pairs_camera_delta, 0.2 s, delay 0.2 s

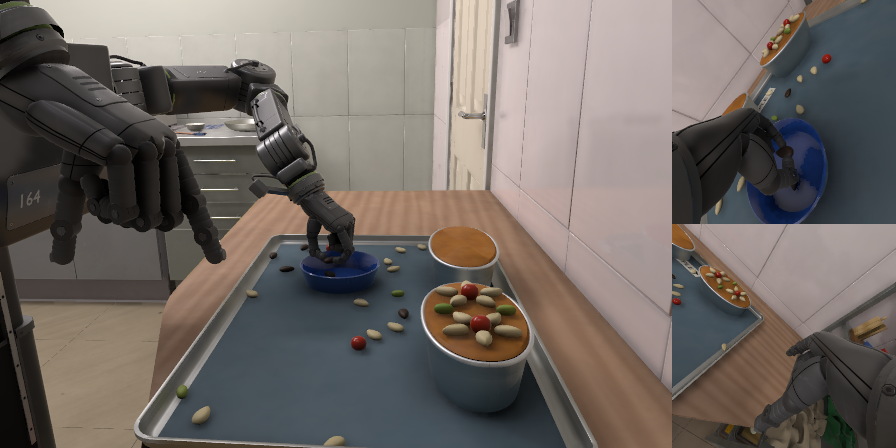R -126 16 340, 3 96 28, 100 -1 -7, 61, tips 12 -11 103, 13 89 104, 5 36 62, -8 33 55, -18 33 50. L -8 65 872, 3 96 28, -85 -13 52, 6, tips 14 -25 90, 15 -50 92, 6 -37 57, -8 -34 51, -18 -34 47. Base. Camera 1273, -2 -96 -28

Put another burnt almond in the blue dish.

R: position x=+0 y=+0 z=+0 thumb thumb_x=+0 thumb_y=+0 thumb_z=+0 index index_x=+0 index_y=-1 index_z=+0 middle middle_x=+0 middle_y=+0 middle_z=+0 little little_x=+0 little_y=+0 little_z=+0 | L: position x=+0 y=+29 z=+8 grip=-4 thumb thumb_x=+0 thumb_y=-3 thumb_z=-1 index index_x=+0 index_y=+2 index_z=-1 middle middle_x=+0 middle_y=+0 middle_z=+1 ring ring_x=+0 ring_y=+0 ring_z=+0 little little_x=+0 little_y=+0 little_z=+0 | base forward=+0 left=+0 turn_left=+0.0
